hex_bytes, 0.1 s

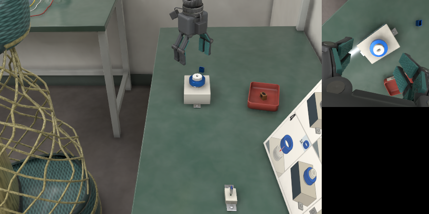R 79 603 1080, 0 100 0, 83 0 56, 90. Base. Camera 764, -3 60 80, 100 4 0

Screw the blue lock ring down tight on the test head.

81F7CB7A480080080031B800800800
